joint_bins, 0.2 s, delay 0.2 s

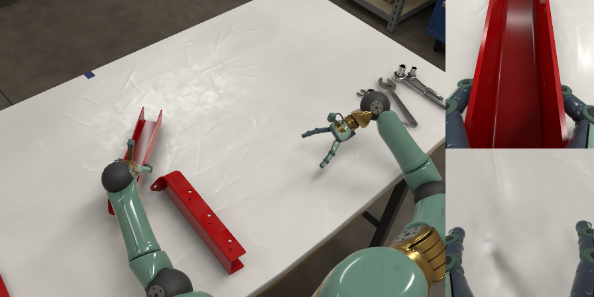R joints 45 59 0 98 107 -92 45, 436 -266 59, 28 74 -61, 93 -36 1, 83, tips 0 -50 96, 0 49 97. L joints 86 17 -37 50 -111 67 -126, 666 84 41, 54 -57 -62, -76 -65 -7, 42, tips 0 25 96, 0 -28 97. Torso joints 169. Camera -101 535 1043, 50 -47 -73, -64 -76 5

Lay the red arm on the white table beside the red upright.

128 128 128 128 128 128 128 255 128 128 128 128 128 128 128 127 128 126 128 127 126 144 128 140 130 128 113 130 128
